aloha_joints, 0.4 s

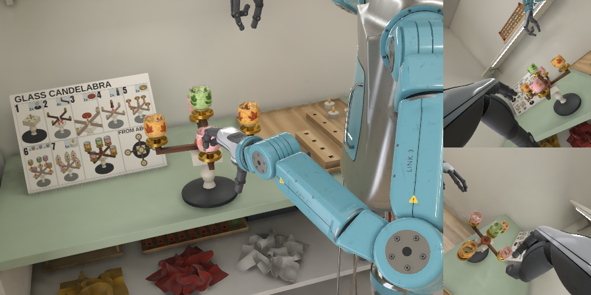R joints 37 75 -1 122 89 -89 11, 387 -349 437, 0 0 -100, 89 45 1, 8, tips 15 30 124, 15 64 126, 7 43 74. L joints 4 46 -24 134 45 -34 -2, 389 107 255, 38 -42 -83, -55 61 -56, 96, tips 15 12 123, 21 -106 124, 4 -106 125. Torso joints 420. Base. Camera 195 1049 763, 18 -88 -44, -98 -17 -8
[0.062, 0.801, -0.423, 2.330, 0.786, -0.600, -0.033, 1.00, 0.015, 0.012, 0.123, 0.021, -0.106, 0.124, 0.004, -0.106, 0.125, 0.642, 1.301, -0.017, 2.138, 1.562, -1.545, 0.186, 0.09, 0.015, 0.030, 0.124, 0.015, 0.064, 0.126, 0.007, 0.043, 0.074, 0.420, 0.000, 0.000, 0.000]

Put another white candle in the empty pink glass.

[0.061, 0.800, -0.422, 2.332, 0.783, -0.602, -0.031, 1.00, 0.015, 0.012, 0.123, 0.021, -0.106, 0.124, 0.004, -0.106, 0.125, 0.232, 1.220, 0.482, 2.209, 1.399, -1.705, 0.338, 0.09, 0.015, 0.030, 0.124, 0.015, 0.063, 0.126, 0.007, 0.043, 0.074, 0.419, 0.000, 0.000, 0.000]
